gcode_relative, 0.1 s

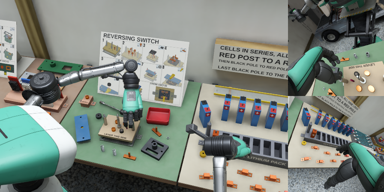R 535 -309 1069, 0 0 -100, 100 0 0, 96, tips 15 -12 123, 21 106 124, 4 106 125, -13 107 122, -28 104 102. L 502 113 977, -10 0 -100, 68 73 -7, 23, tips 15 -27 124, 24 -65 125, 6 -65 125, -10 -40 66, -21 -39 60. Base. Camera -41 -550 1926, 50 52 -69, 68 -73 -5

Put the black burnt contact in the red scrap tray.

T2 G91 G1 X-2.2 Y6.7 Z-2.3 A0.0 B-0.5 C-5.5 S23.5
